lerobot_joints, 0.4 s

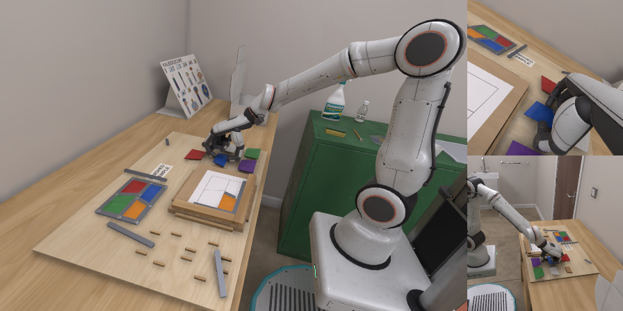R joints 34 5 121 38 39 -76, 549 -185 17, 1 12 -99, 100 -2 1, 21, tips 24 37 155, 24 97 156, 9 62 104, -14 57 93, -30 56 84. Torso joints 401. Base. Camera 391 541 484, 13 -85 -51, -97 -22 12
{"j1.pos": 33.8, "j2.pos": 4.5, "j3.pos": 121.3, "j4.pos": 38.1, "j5.pos": 38.8, "j6.pos": -76.2, "grip.pos": 16, "thumb_x.pos": 24.1, "thumb_y.pos": 36.7, "thumb_z.pos": 154.5, "index_x.pos": 23.8, "index_y.pos": 96.8, "index_z.pos": 156.4, "middle_x.pos": 8.7, "middle_y.pos": 62.0, "middle_z.pos": 104.3, "ring_x.pos": -13.8, "ring_y.pos": 57.0, "ring_z.pos": 93.3, "little_x.pos": -30.1, "little_y.pos": 55.7, "little_z.pos": 83.6, "t1.pos": 400.9, "forward.pos": 0.0, "left.pos": 0.0, "turn_left.pos": 0.0}

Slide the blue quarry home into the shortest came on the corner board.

{"j1.pos": 33.7, "j2.pos": 3.7, "j3.pos": 120.7, "j4.pos": 36.2, "j5.pos": 39.9, "j6.pos": -74.5, "grip.pos": 4, "thumb_x.pos": 24.0, "thumb_y.pos": 42.2, "thumb_z.pos": 153.1, "index_x.pos": 24.8, "index_y.pos": 92.1, "index_z.pos": 155.1, "middle_x.pos": 8.7, "middle_y.pos": 61.3, "middle_z.pos": 96.2, "ring_x.pos": -13.7, "ring_y.pos": 56.9, "ring_z.pos": 86.1, "little_x.pos": -29.2, "little_y.pos": 56.7, "little_z.pos": 78.1, "t1.pos": 400.9, "forward.pos": -0.1, "left.pos": 0.1, "turn_left.pos": 0.0}
